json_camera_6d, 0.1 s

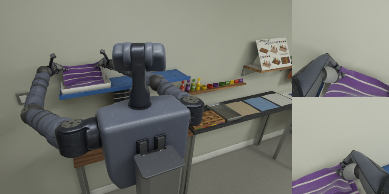R -354 -226 1280, -85 29 44, 15 -66 74, 0, tips 14 41 125, 16 53 126, 6 45 62, -10 43 56, -22 42 51. L -548 -192 1216, 48 5 88, 75 49 -44, 0, tips 15 -40 125, 16 -52 126, 7 -45 63, -10 -43 56, -22 -42 51. Base. Camera 1816, -1 -89 -45
{"right": {"position": [-0.354, -0.226, 1.280], "rotation": [-0.502, -0.696, -0.514, 0.153, -0.656, 0.739], "gripper": 0.000, "thumb": [0.014, 0.041, 0.125], "index": [0.016, 0.053, 0.126], "middle": [0.006, 0.045, 0.062], "ring": [-0.010, 0.043, 0.056], "little": [-0.022, 0.042, 0.051]}, "left": {"position": [-0.548, -0.192, 1.216], "rotation": [0.456, -0.868, -0.195, 0.750, 0.493, -0.441], "gripper": 0.000, "thumb": [0.015, -0.040, 0.125], "index": [0.016, -0.052, 0.126], "middle": [0.007, -0.045, 0.063], "ring": [-0.010, -0.043, 0.056], "little": [-0.022, -0.042, 0.051]}, "base": [0.000, 0.000, 0.000]}

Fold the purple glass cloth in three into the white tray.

{"right": {"position": [-0.351, -0.221, 1.271], "rotation": [-0.517, -0.695, -0.499, 0.140, -0.644, 0.752], "gripper": 0.001, "thumb": [0.016, 0.052, 0.121], "index": [0.018, 0.042, 0.122], "middle": [0.006, 0.045, 0.062], "ring": [-0.011, 0.044, 0.055], "little": [-0.022, 0.042, 0.050]}, "left": {"position": [-0.544, -0.187, 1.207], "rotation": [0.462, -0.870, -0.175, 0.743, 0.487, -0.459], "gripper": 0.000, "thumb": [0.015, -0.052, 0.122], "index": [0.018, -0.041, 0.122], "middle": [0.007, -0.045, 0.063], "ring": [-0.010, -0.042, 0.056], "little": [-0.022, -0.042, 0.051]}, "base": [0.000, 0.000, -0.001]}
